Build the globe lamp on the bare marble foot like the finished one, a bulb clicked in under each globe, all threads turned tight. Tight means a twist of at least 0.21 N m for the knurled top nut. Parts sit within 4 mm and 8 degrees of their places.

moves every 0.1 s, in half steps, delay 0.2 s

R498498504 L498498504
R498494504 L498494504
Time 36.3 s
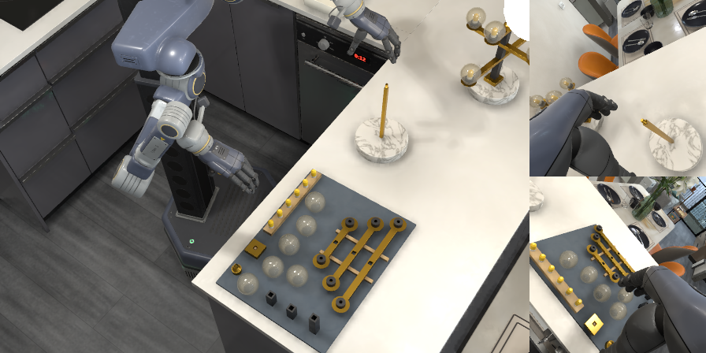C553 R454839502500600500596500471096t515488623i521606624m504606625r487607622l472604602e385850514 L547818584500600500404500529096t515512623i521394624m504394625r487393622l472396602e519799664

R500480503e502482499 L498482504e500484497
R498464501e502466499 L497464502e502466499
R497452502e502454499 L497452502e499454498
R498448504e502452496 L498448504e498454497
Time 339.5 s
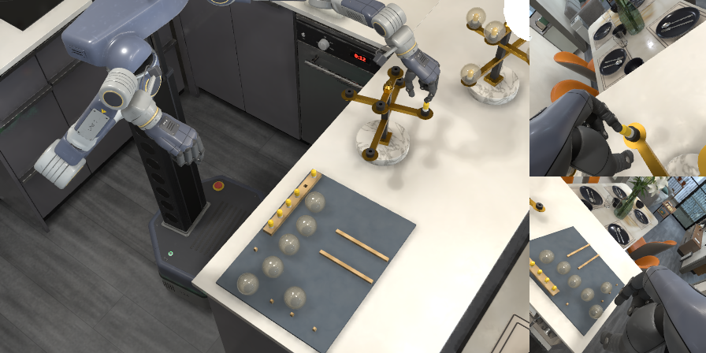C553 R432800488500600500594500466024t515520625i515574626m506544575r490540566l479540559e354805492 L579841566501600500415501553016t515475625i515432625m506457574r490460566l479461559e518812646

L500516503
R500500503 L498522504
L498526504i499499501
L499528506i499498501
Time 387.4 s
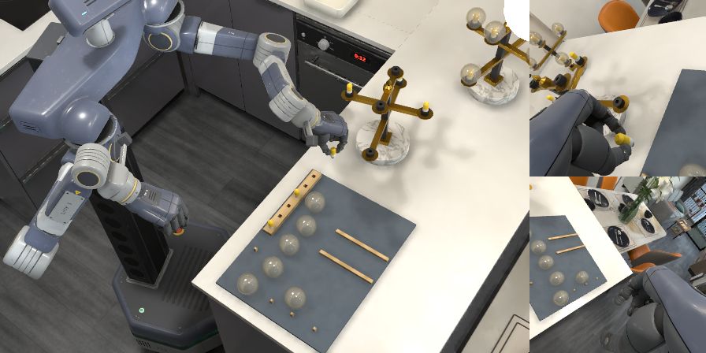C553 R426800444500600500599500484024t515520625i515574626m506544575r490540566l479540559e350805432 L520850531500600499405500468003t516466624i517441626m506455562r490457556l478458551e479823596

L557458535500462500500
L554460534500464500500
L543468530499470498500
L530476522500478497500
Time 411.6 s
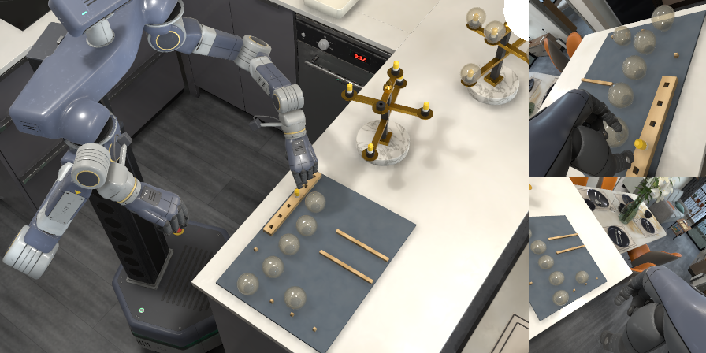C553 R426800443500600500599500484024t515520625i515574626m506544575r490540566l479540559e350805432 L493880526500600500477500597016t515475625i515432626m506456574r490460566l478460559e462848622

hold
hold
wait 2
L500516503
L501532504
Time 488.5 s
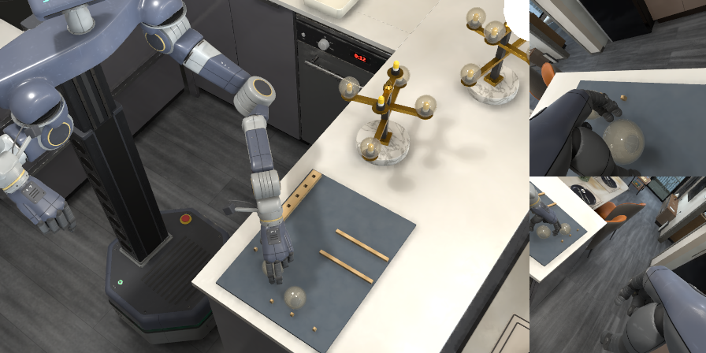C553 R365800447500600500585500448024t515520625i515574626m506544575r490540566l479540559e290805465 L476891466500600500484500599075t515499624i524409625m507408625r490459566l478461560e466839570

Lt500496500i499505500m500504500
Lt500495500i499506500m500505500
Lt500495500i500506500m500505500
Lt500495500i500506500m500505500
Lt500495500i500505500m500505500
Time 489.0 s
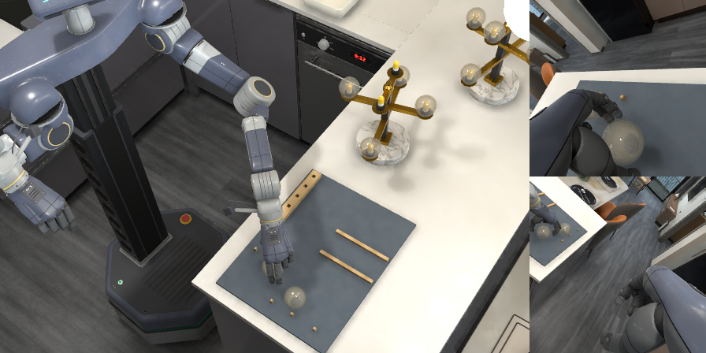C553 R365800447500600500585500448024t515520625i515574626m506544575r490540566l479540559e290805465 L476891466500600500484500599068t515496624i523413625m507412625r490459566l478461560e466839570

Lt500496500i500505500m500505500
Lt500496500i500505500m500505500
Lt500499500i500501500m500501500
Lt500493500i500502500m500502499r500500499l500500499
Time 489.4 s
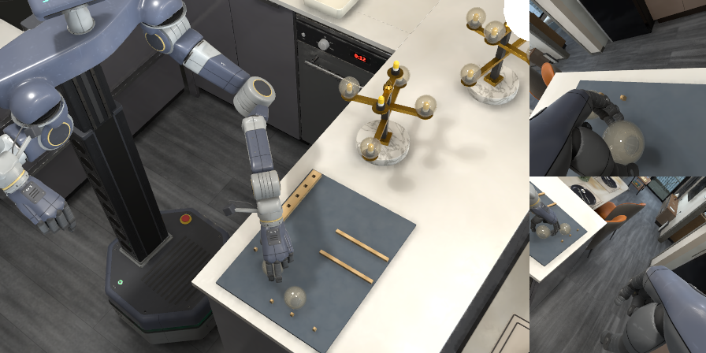C553 R365800447500600500585500448024t515520625i515574626m506544575r490540566l479540559e290805465 L476891466500600500484500599057t515491624i524420625m507418626r490459566l478461560e466839570

Lt500487499i500504500m500504499r500500497l501500497
Lt500484499i499506500m500506499
Lm500507499r500500497l501499497
Lt501485499i499509499m500509499r500500497
Ll500500498
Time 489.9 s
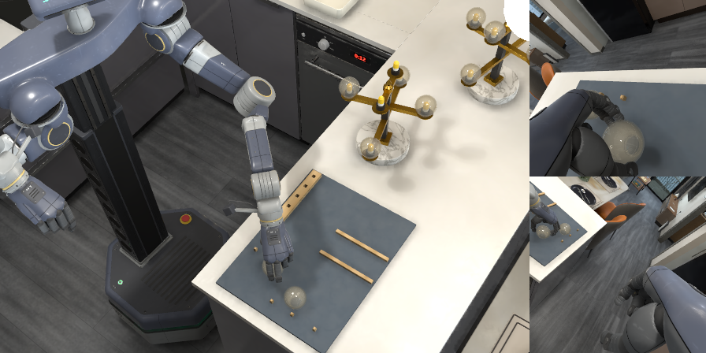C553 R365800447500600500585500448024t515520625i515574626m506544575r490540566l479540559e290805465 L476891466500600500484500599055t515489624i524420626m507418625r490460563l479461557e466839570

Lr500500497l500500498
hold
Lt501484498r500499497l500499498
hold
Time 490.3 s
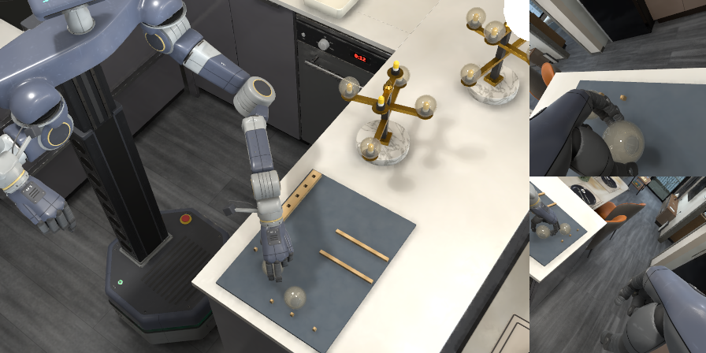C553 R365800447500600500585500448024t515520625i515574626m506544575r490540566l479540559e290805465 L476891466500600500484500599055t515489625i524421625m507419626r490460559l479460554e466839570

hold
L500466503r499499499l500499498
L502432506
L508414517500498500500
L517414532501494502500r500499499e527470519
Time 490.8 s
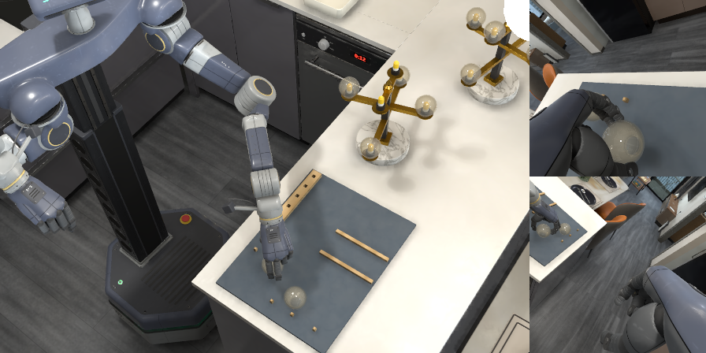C553 R365800447500600500585500448024t515520625i515574626m506544575r490540566l479540559e290805465 L476886466500600500484500599055t515489624i524421625m507419626r490458557l478458551e466838570

L534424554501490502500e530476540
L550438572500488500500e527486555
L557446580500486500500e524490560
L556448583500484500500e521490560
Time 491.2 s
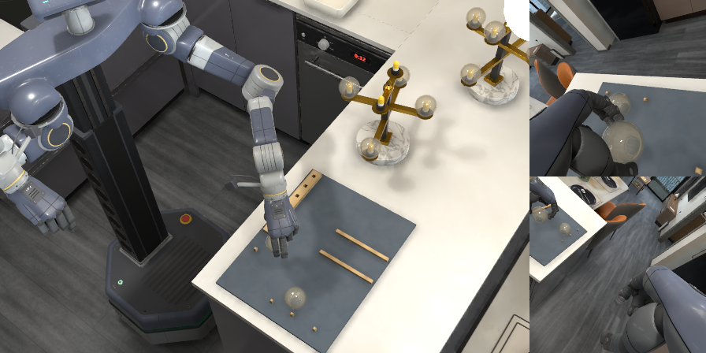C553 R365800447500600500585500448024t515520625i515574626m506544575r490540566l479540559e290805465 L481869474500600500478500598055t515489624i524421625m507419626r490457556l478458551e472833575

L556448583500484500500e518490559
L556446583501484502500e515486556
L555446581501484502500e513482553
L555448581500484500500
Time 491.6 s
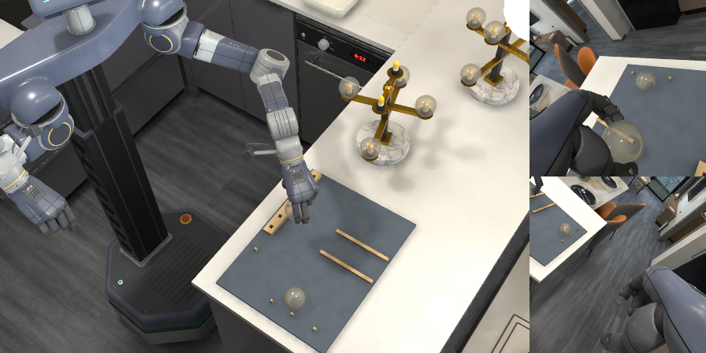C553 R365800447500600500585500448024t515520625i515574626m506544575r490540566l479540559e290805465 L496857494500600500465500594055t515489624i524421625m507419626r490457556l478458551e478830592

L556450583500486500500
L556448583500486500500
L556446583500484500500e507474545
L555446581501484502500e507470542
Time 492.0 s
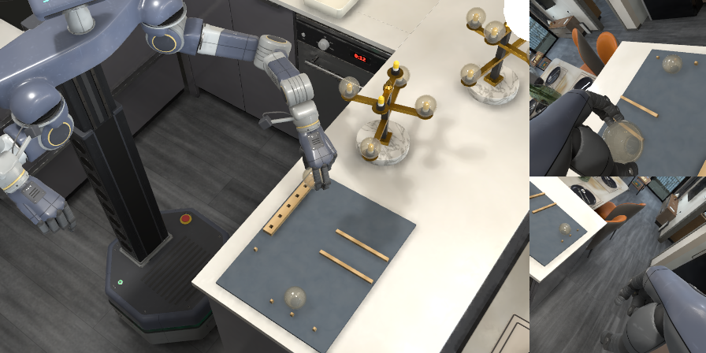C553 R365800447500600500585500448024t515520625i515574626m506544575r490540566l479540559e290805465 L507847509500600499456500590055t515489624i524421625m507419626r490457556l478458551e479828601

L556448583501484502500e505470539
L555448581500484500500e502472536
L556448583502484499500e501472534
L556448583502484499500e502468532
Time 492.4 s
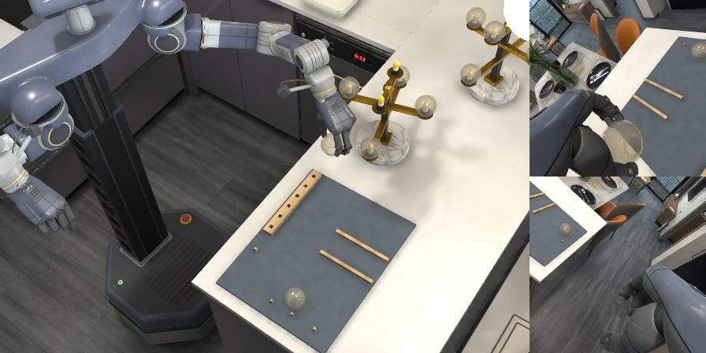C553 R366800447500600500585500448024t515520625i515574626m506544575r490540566l479540559e290805465 L519835526499600500446500584055t515489624i524421625m507419626r490457556l478458551e480823611

L555448581500484500500e502464529
L555446581500484500500t502484498m499508498
L555448581500484500500
L555450581500484500500
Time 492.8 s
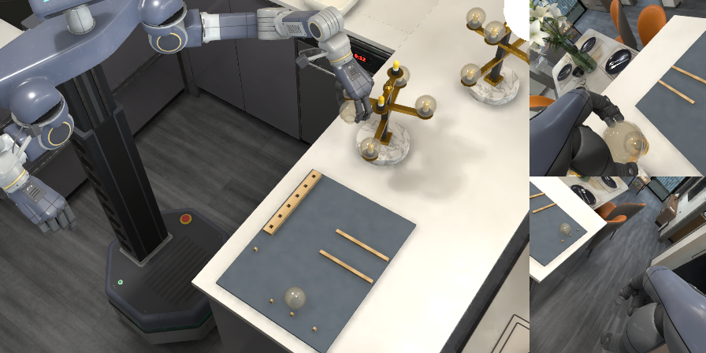C553 R366800447500600500585500448024t515520625i515574626m506544575r490540566l479540559e290805465 L532824544500600500436500577055t515489624i524421625m507419626r490457556l478458551e480816618

L556456583502484499500
L559464586502484499500e499460516
L560474588500484500500e496462518
L560480588499484498500
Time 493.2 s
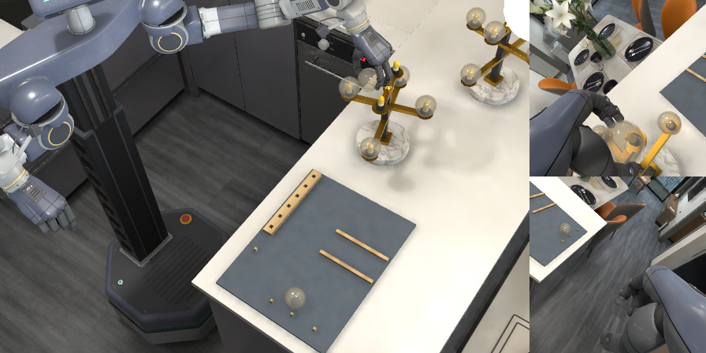C553 R366800447500600500585500448024t515520625i515574626m506544575r490540566l479540559e290805465 L545814562500600500427500568054t516489624i523420625m506419625r490457556l478458551e481808622

L558486589500482497500
L557490584502482499500
L546492570500486500500
L533494550500490500500t500484499
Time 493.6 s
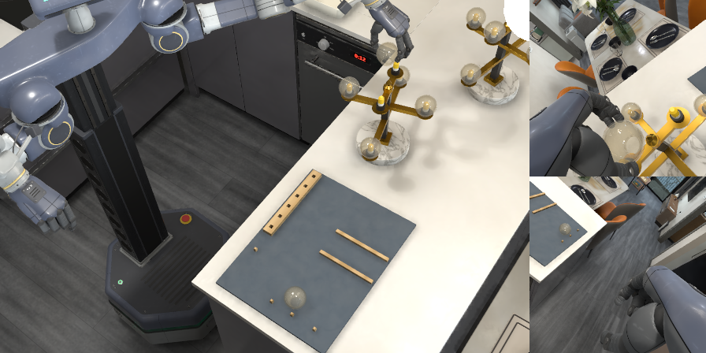C553 R366800447500600500585500448024t515520625i515574626m506544575r490540566l479540559e290805465 L559810581500600500419500558054t516489624i523420625m506419625r490457556l478458551e480801625

L516496528
hold
hold
L497498500
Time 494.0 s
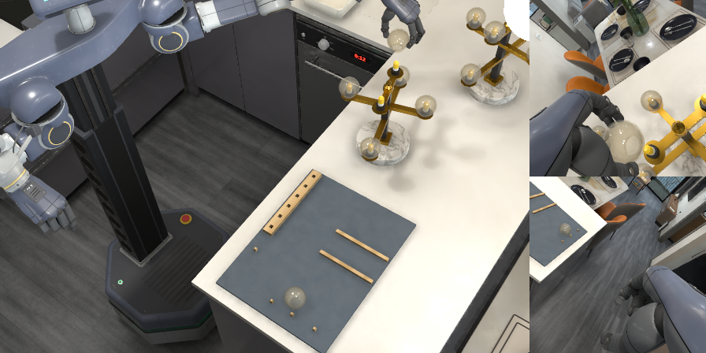C553 R366800447500600500585500448024t515520625i515574626m506544575r490540566l479540559e290805465 L565810590499600500415500553055t516489625i523421625m506419625r490457556l478458551e480796624

hold
L497502500
L497522500
L496544501502500499500t499484498m501507499
L497560500e491546517
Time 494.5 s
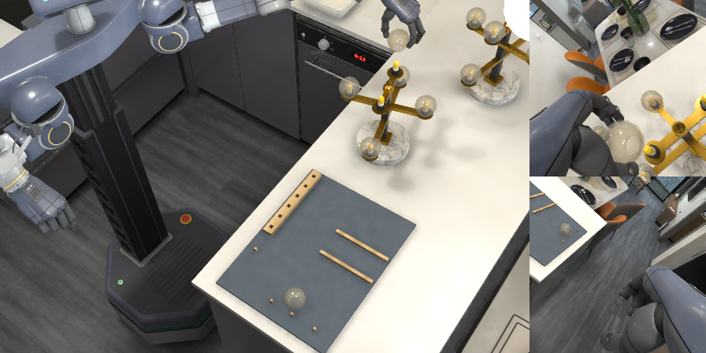C553 R366800447500600500585500448024t515520625i515574626m506544575r490540566l479540559e290805465 L565810589500600500415500553054t516489625i523421625m506419625r490457556l478458551e480796624

L497564500e489544519
L497556502499498498500
L497542500
L497530500500500500500
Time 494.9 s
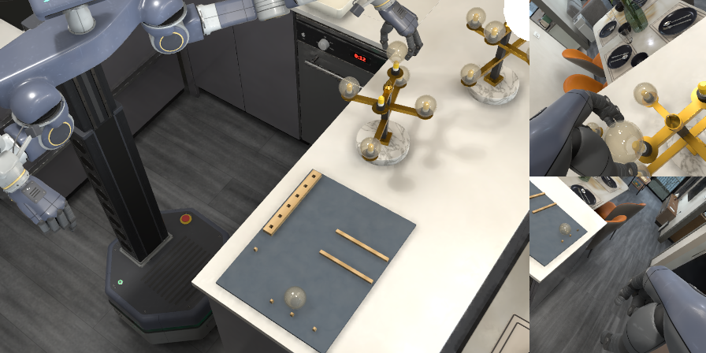C553 R366800447500600500585500448024t515520625i515574626m506544575r490540566l479540559e290805465 L565822589500600501415500553055t515489624i524421625m507419626r490457556l478458551e479805627

L497522500
L498518501
L497516502
L497510502t502484498
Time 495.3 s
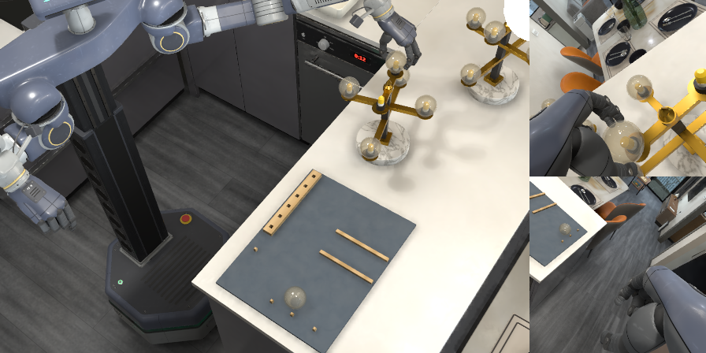C553 R366800447500600500585500448024t515520625i515574626m506544575r490540566l479540559e290805465 L565830589500600500415500553055t514489624i524421625m507419626r490457556l478458551e478810629

hold
hold
hold
hold
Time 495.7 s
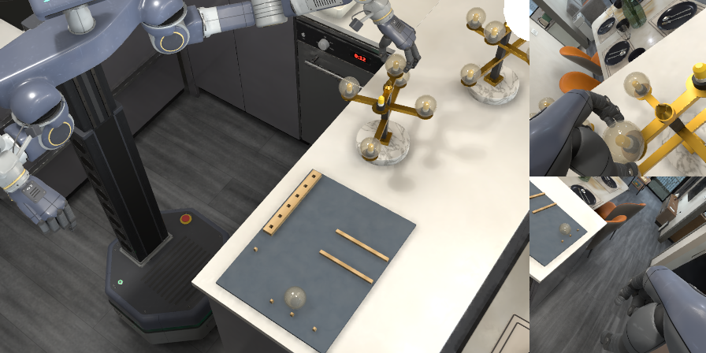C553 R366800447500600500585500448024t515520625i515574626m506544575r490540566l479540559e290805465 L565832589501600500415500553054t515489624i524421625m507419626r490457556l478458551e478812629

L497500500
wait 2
L497498500t501488499i499506499m500506499
Lt500496500i500502500m500502500
Lt500501500i500499500m500499500
L497492502t500502500i500498500m500498500
L497466502t500503500i500497500m500497500
L496438498t500504500i500496500m500496500
L487432483t500507500i500490500m500491500r500500503l500502504
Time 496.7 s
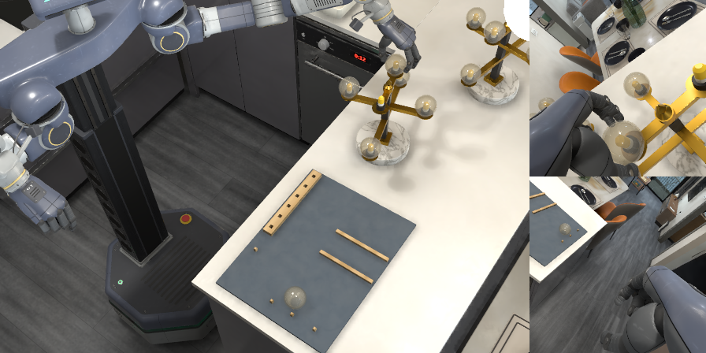C553 R366800447500600500585500448024t515520625i515574626m506544575r490540566l479540559e290805465 L565832589500600500415500553058t515491624i524419625m507417626r490457556l478458551e478812629

L476442463500502500500m500493500r500501504l500501503
L461468436500506500500t500503500r500502507l501502505e504490492
L451492417500508500500r500501504l501501503
L448508409500506500500r500499503
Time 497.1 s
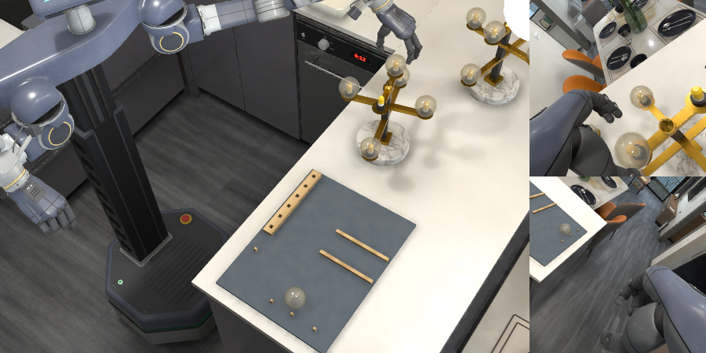C553 R366800447500600500585500448024t515520625i515574626m506544575r490540566l479540559e290805465 L562818583501600500416500554074t515498624i524409625m507409626r490458559l478460554e480805626

L446512407500506500500r500500502l500500502
L446518407500506500500r500500502
L446526410500506500500l500500502e506518475
L449534413498508501500r500501501l500500502
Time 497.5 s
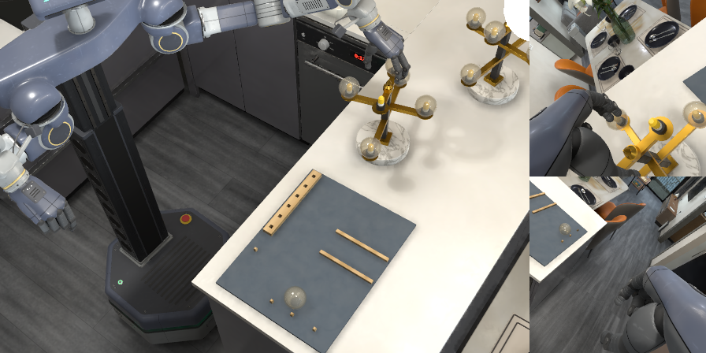C553 R366800447500600500585500448024t515520625i515574626m506544575r490540566l479540559e290805465 L552819566501600501418500558075t515499624i524408625m507408626r490458563l479461557e480809624

L451540417498508501500r500501501
L451544417500506500500r500501501
L451548417500506500500l501500500
L453548415498506501500e502522460
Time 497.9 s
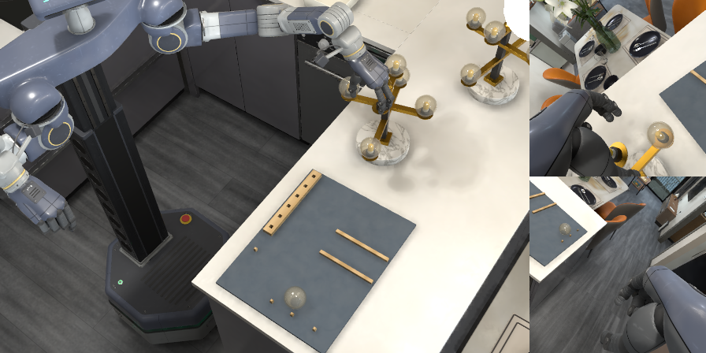C553 R366800447500600500585500448024t515520625i515574626m506544575r490540566l479540559e290805465 L541827546501600500421500562075t515499624i524408625m507408626r490460565l478461559e481814618

L453548415498506501500e502516460
L452546418500506500500
L451548419500506500500
L451548417500506500500
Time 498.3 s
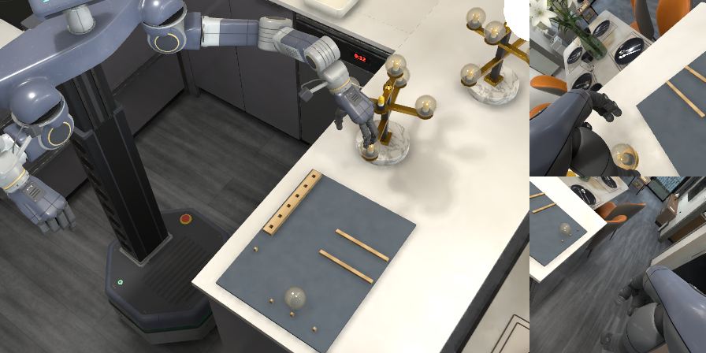C553 R366800447500600500585500448024t515520625i515574626m506544575r490540566l479540559e290805465 L530837528500600500424500565075t515499624i524408625m507408626r490460566l479461559e481819610

L451548417500506500500
L452546418499506498500e494514446
L452548418497506500500e493512445
L452546418498506501500e489510440
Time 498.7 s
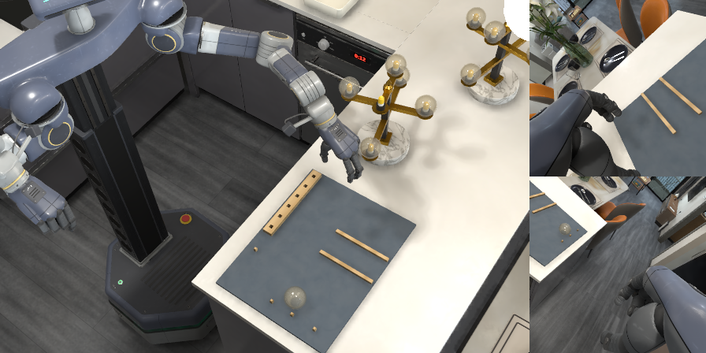C553 R366800447500600500585500448024t515520625i515574626m506544575r490540566l479540559e290805465 L520848509500600501427499569075t515499624i524408625m507408626r490460566l479461559e480824598

L452546418500508500500
L452548418499506498500
L452548418499506498500
L452546418500506500500
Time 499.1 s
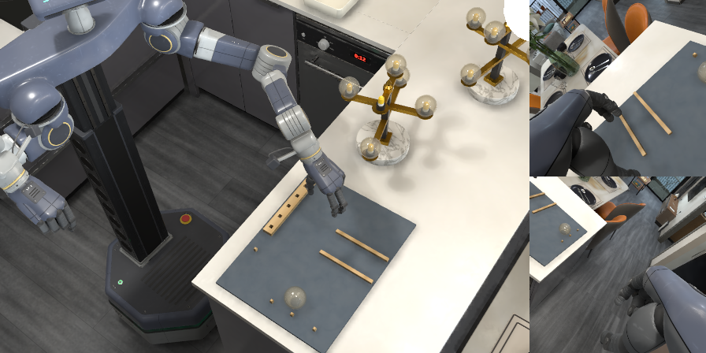C553 R366800447500600500585500448024t515520625i515574626m506544575r490540566l479540559e290805465 L509859491500600501431499572075t515499624i524408625m507408626r490460566l479461559e478826585

L452546418498506501500e472498428
L453546420497506500500
L458542426499506498500
L467540447
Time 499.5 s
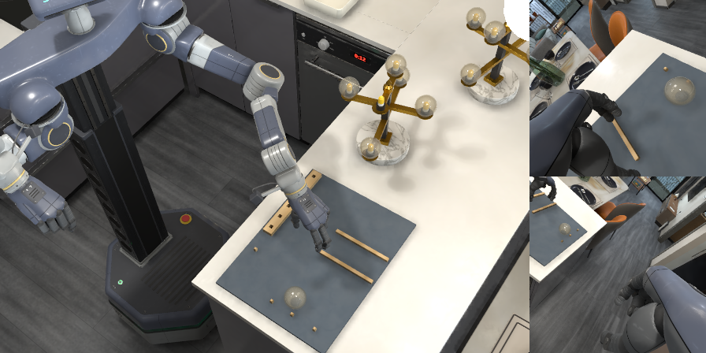C553 R365800447500600500585500448024t515520625i515574626m506544575r490540566l479540559e290805465 L499870472500600501434499575075t515499624i524408625m507408626r490460566l479461559e472828570

L480534470497502500500
L493520490
hold
L501498504500500500500
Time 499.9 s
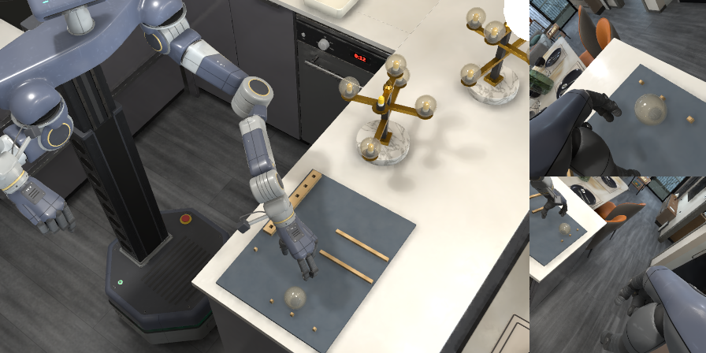C553 R365800446500600500585500448024t515520625i515574626m506544575r490540566l479540559e290805465 L491879459500600500437500577075t515499624i524408625m507408626r490460566l479461559e465828559

hold
hold
hold
hold
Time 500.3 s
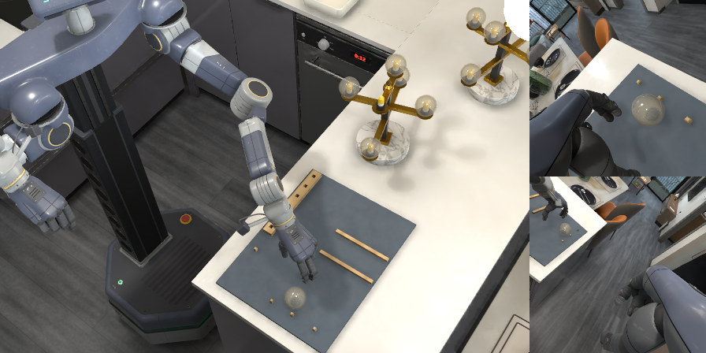C553 R366800447500600500585500448024t515520625i515574626m506544575r490540566l479540559e290805465 L491880459500600500437500577075t515499624i524408625m507408626r490460566l479461559e465828558

L501498504
L502498506
hold
hold
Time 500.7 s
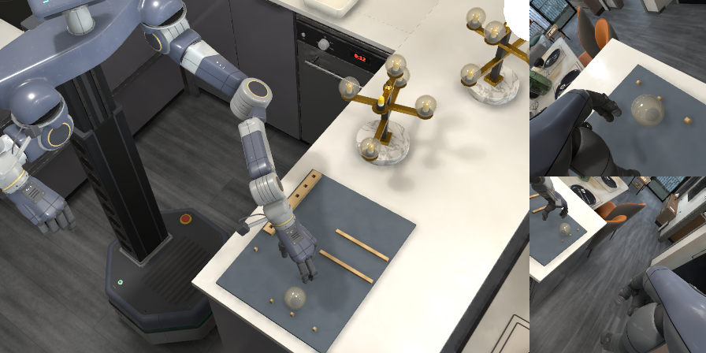C553 R365800447500600500585500448024t515520625i515574626m506544575r490540566l479540559e290805465 L491880459500600500437500577075t515499624i524408625m507408626r490460566l479461559e465828558

hold
L498482497495500496500
L497470487490500493500
L496478475485500487500
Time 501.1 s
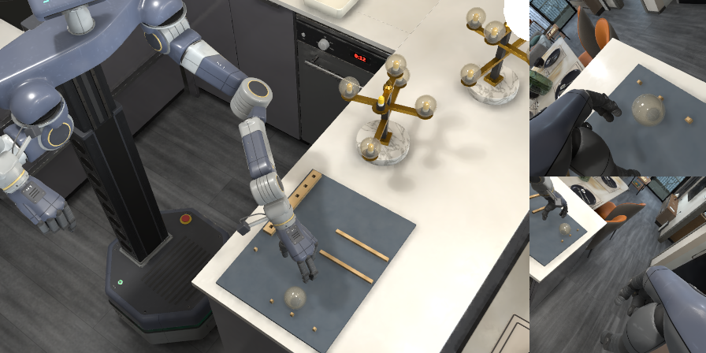C553 R365800447500600500585500448024t515520625i515574626m506544575r490540566l479540559e290805465 L491878459501600499437502577075t515499624i524408625m507408626r490460566l479461559e465828559

L493494465478500481500
L491504462477500480500
L492508466479500483500e487510490
L494518479484500489500e490510493
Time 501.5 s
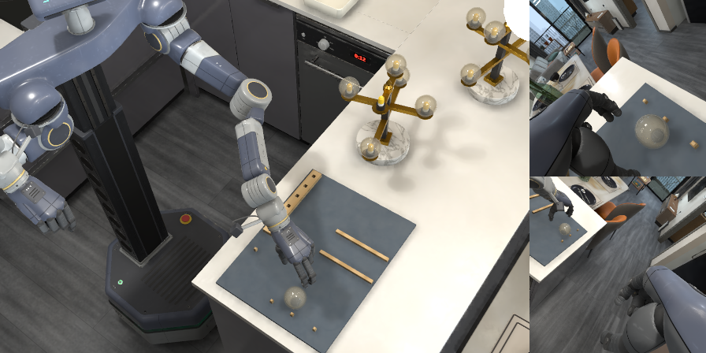C553 R365800447500600500585500448024t515520625i515574626m506544575r490540566l479540559e290805465 L491876452511598487438517576075t515499624i524408625m507408626r490460566l479461559e464829558

L497522490490500493500
L499514498
hold
hold
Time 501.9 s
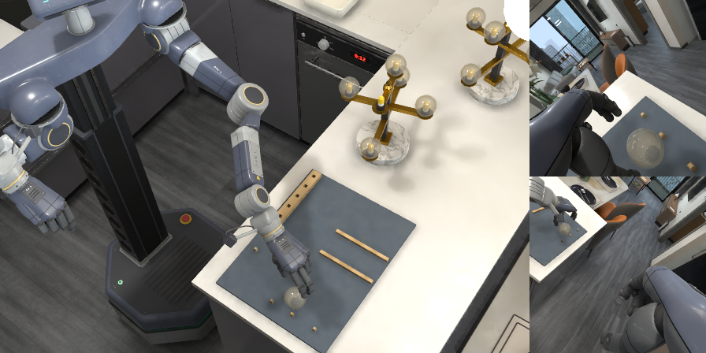C553 R365800447500600500585500448024t515520625i515574626m506544575r490540566l479540559e290805465 L490880447518596477439529574075t515499624i524408625m507408626r490460566l479461559e462832557

hold
L498516497
L495534491
L494540489
L497538492499502498500
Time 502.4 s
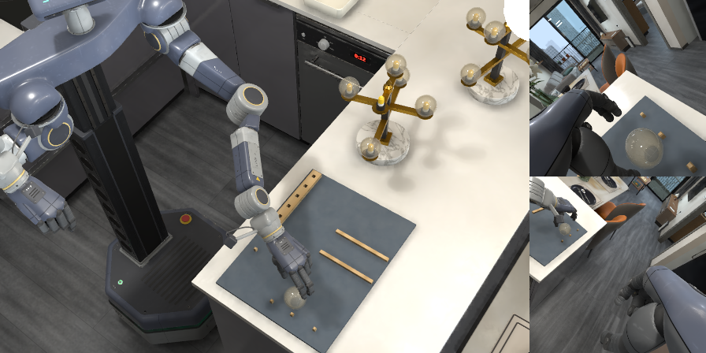C553 R365800447500600500585500448024t515520625i515574626m506544575r490540566l479540559e290805465 L490881446519596477439529574075t515499624i524408625m507408626r490460566l479461559e461833557

L499530498
L500522503
L498510504
hold
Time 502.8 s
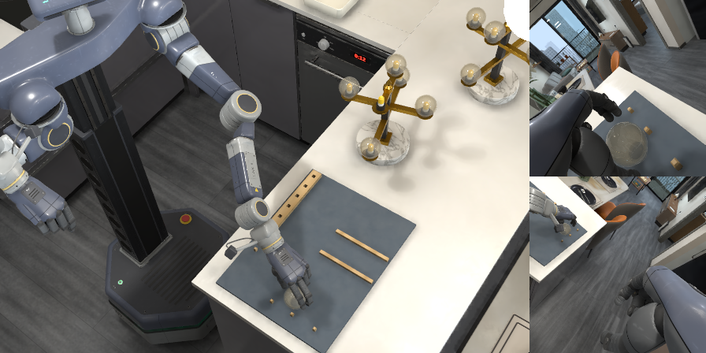C553 R365800447500600500585500448024t515520625i515574626m506544575r490540566l479540559e290805465 L489890444519595477440530574075t515499624i524408625m507408626r490460566l479461559e457835553

hold
Lt500495500i500504500m499504500
Li500505500m499505500
Lt500495500i500505500m500505500
Lt500495500i500505500m500505500
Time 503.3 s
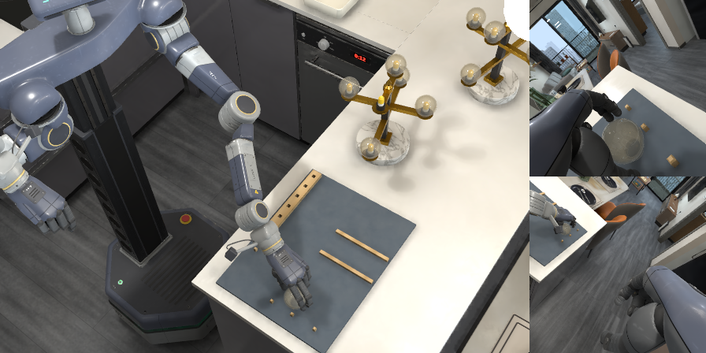C553 R365800447500600500585500448024t515520625i515574626m506544575r490540566l479540559e290805465 L489891444519595477440530574073t515497624i524409625m507409626r490460566l479461559e456835553

Lt500495500i500505500m500505500
Lt500495500i500505500m500505500
L500498503t500495500i500505500m500505500
Lt500501500i500505500m500502500
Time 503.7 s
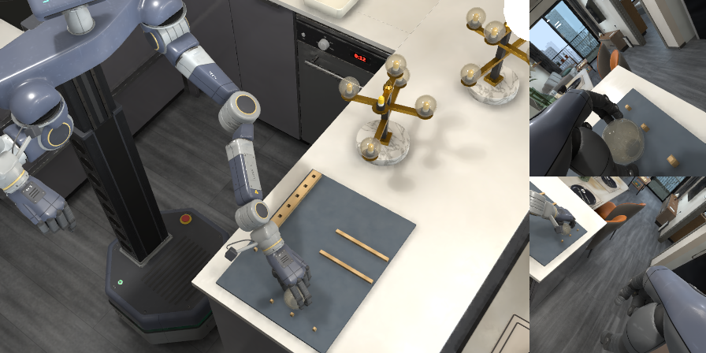C553 R365800447500600500585500448024t515520625i515574626m506544575r490540566l479540559e290805465 L489891444519595477440530574060t515491624i524416625m506416626r490460566l479461559e456835553

Lt500495500i500501500m500502499
Lt501489500i500503500m500504499r500500498l500500498
Lt501483498i499505499m500506498r500500497
Li499506499r500500497l501500497
Li499508499m500509498r500500497
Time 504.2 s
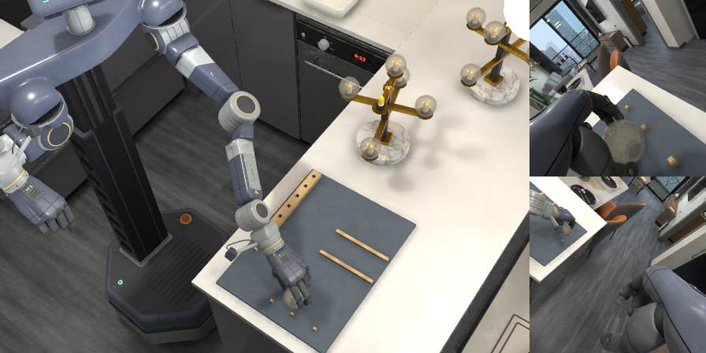C553 R365800447500600500585500448024t515520625i515574626m506544575r490540566l479540559e290805465 L489891444519595477440530574055t515489625i524419626m506419625r490460565l479461558e456835553

Lm500509499r500500497l501499498
Lr500500497l500500498
hold
Lt500485499r500499497l500500498
hold
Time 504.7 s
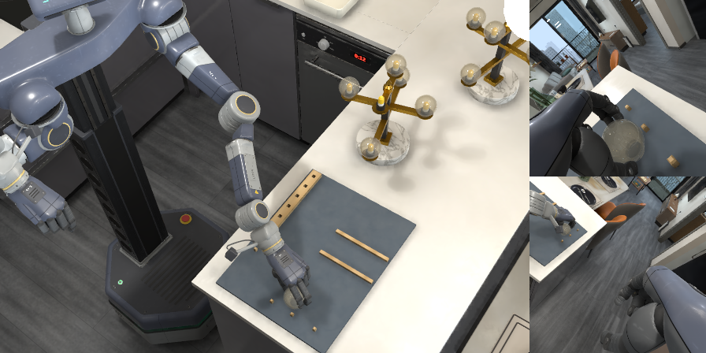C553 R365800447500600500585500448024t515520625i515574626m506544575r490540566l479540559e290805465 L489891444519595477440530574054t515488624i523419625m506419625r490460560l479460555e456835553

hold
L501466504r500499498l500499498
L503436510
L517428535e542484535
L530434562500498500500r499499499l500499499e552490561
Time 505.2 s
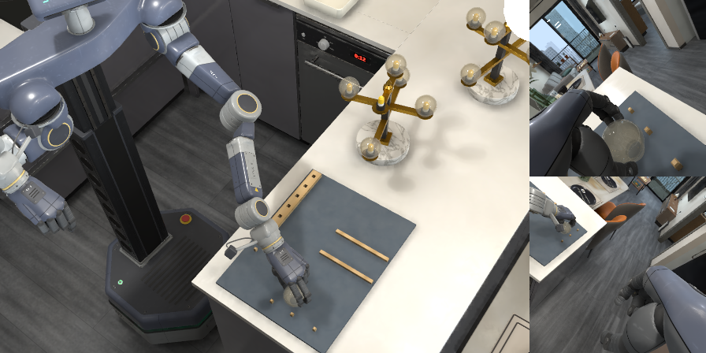C553 R365800447500600500585500448024t515520625i515574626m506544575r490540566l479540559e290805465 L490886444519595477440530574054t515489624i523420625m506419625r490459557l479460552e457835554

L541438579e550496572
L543444585e544500577
L545446589501498502500e539498576
L543446588e533494576
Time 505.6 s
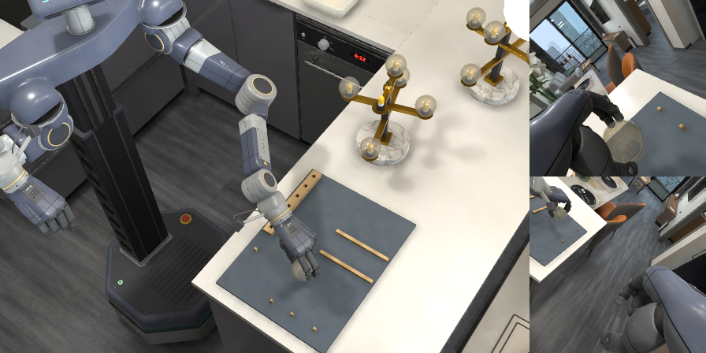C553 R366800447500600500585500448024t515520625i515574626m506544575r490540566l479540559e290805465 L497872457519595477440531574054t515488624i523420625m506419625r490458556l478458551e467833566

L544446587e527490575
L545446589500498500500e523488573
L545446589e519486571
L544446587e515484569
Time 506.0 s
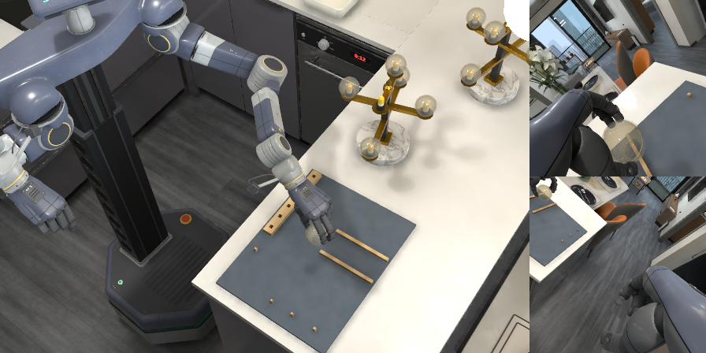C553 R365800447500600500585500448024t515520625i515574626m506544575r490540566l479540559e290805465 L507861475519595477439530573054t515488624i523420625m506419625r490458556l478458551e475832583

L544446587e513482566
L544446587500498500500e509480564
L544446587e506478564
L544444587
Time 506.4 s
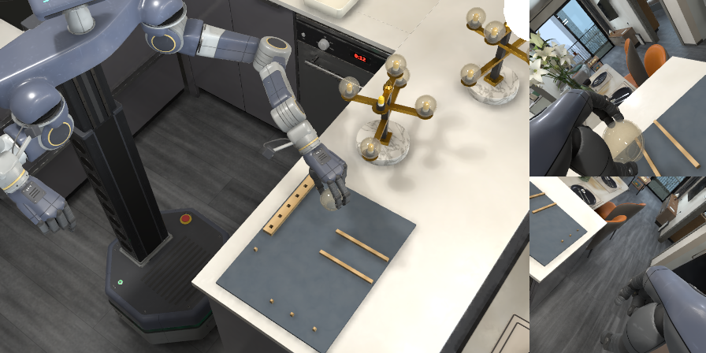C553 R365800447500600500585500448024t515520625i515574626m506544575r490540566l479540559e290805465 L517849494520595477438530572054t515488624i523420625m506419625r490458556l478458551e479829599

L544446587501498502500
L544446587
L543446585500498500500e496474551
L544446587e495472549
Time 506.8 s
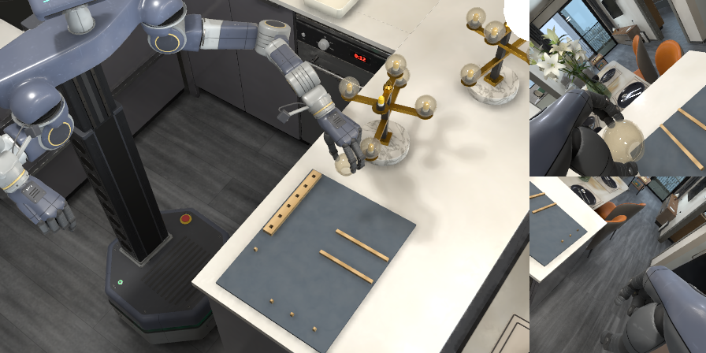C553 R366800447500600500585500448024t515520625i515574626m506544575r490540566l479540559e290805465 L527838512520595477437530572054t515488624i523420625m506419625r490458556l478458551e479825612

L544446587500498500500e495474542
L543446585e494476538
L543446585e494474532
L543446585500498500500e495476526
